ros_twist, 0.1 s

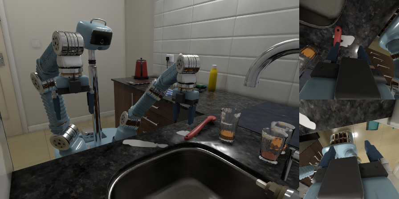R 425 -203 128, 0 0 -100, 0 -100 0, 94. L 556 185 66, 0 0 -100, -98 -22 0, 59. Camera 1015 -310 340, -79 55 -28, 57 82 2

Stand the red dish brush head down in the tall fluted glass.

right_twist: {linear: {x: 0.000, y: 0.000, z: 0.000}, angular: {x: 0.00, y: 0.00, z: 0.00}}
right_gripper: {position: 0.094}
left_twist: {linear: {x: 0.000, y: 0.000, z: 0.000}, angular: {x: 0.00, y: 0.00, z: 0.00}}
left_gripper: {position: 0.059}
